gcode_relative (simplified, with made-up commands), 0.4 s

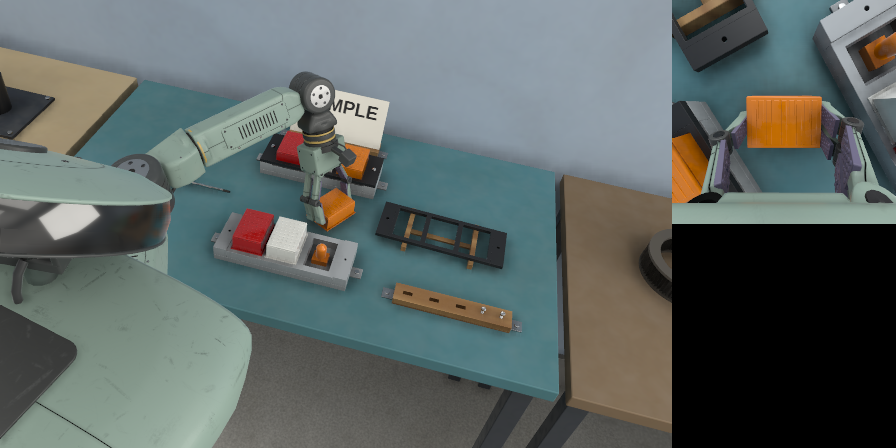R 805 -10 29, -11 -32 -94, -95 32 1, 79. Base. Camera -64 -344 894, 67 25 -70, 43 -90 10

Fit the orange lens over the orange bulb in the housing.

G91 G1 X-6.6 Y-2.5 Z34.9 A0.7 B-1.4 C1.5 S75.3
